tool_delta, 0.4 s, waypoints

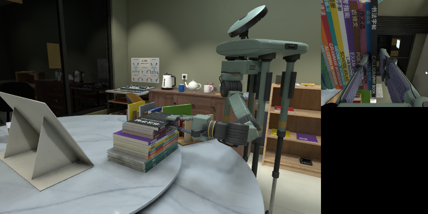R 50 225 775, -86 0 52, 0 -100 -1, 22. Base. Camera 379, 0 21 98, 100 -1 0

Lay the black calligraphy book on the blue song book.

R500514475509500500500 B500500500
